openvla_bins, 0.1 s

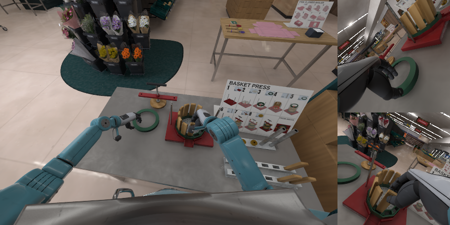R 121 57 601, -26 48 84, 17 -83 53, 7, tips 14 35 124, 24 56 125, 6 57 125. L -200 71 752, 15 45 88, -62 74 -27, 36, tips 15 -22 124, 24 -72 125, 7 -72 125. Base. Head -3 53. Camera 696, 0 -60 -80

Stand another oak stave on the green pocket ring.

128 129 130 128 128 128 0 128 128 128 128 128 128 128 128 128 128 128 128 128 128 128 95 128 128 128 128 128 128 128 128 128 128 128 128 128 128
